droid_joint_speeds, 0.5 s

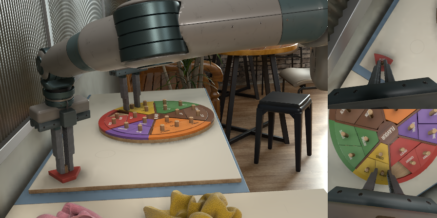R joints 84 25 -90 75 -95 86 -96, 713 -149 806, 0 0 -100, 55 84 0, 36. L joints 92 46 -105 84 -88 69 6, 700 338 798, 10 -6 -99, -52 -85 0, 12. Torso joints 620. Base. Camera 192 1116 1198, 29 -91 -29, -96 -29 -6

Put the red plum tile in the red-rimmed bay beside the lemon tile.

[0.10, 0.04, 0.04, 0.01, 0.07, 0.10, -0.04, 0.72, 0.13, -0.08, 0.04, 0.07, 0.03, 0.14, 0.30, 1.00, 0.000, 0.000, 0.000, 0.000]
